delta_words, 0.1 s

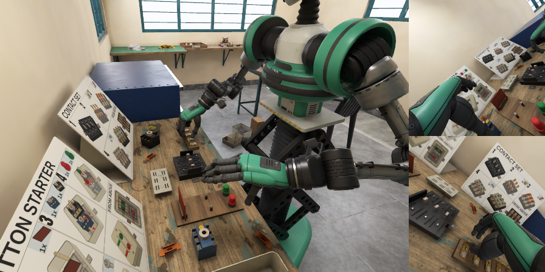R -55 442 760, -8 100 -2, -94 -9 -32, 15, tips 15 32 124, 24 62 125, 6 62 125, -10 40 66, -22 39 60. L 64 347 366, -53 84 14, 81 54 -22, 96, tips 15 12 123, 21 -106 124, 4 -106 125, -13 -107 122, -28 -104 102. Base. Camera 504, 1 50 86, 100 -2 0

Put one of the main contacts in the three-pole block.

R down 7t500500500m500500500r500500500l500500500 L right 0 B500500500
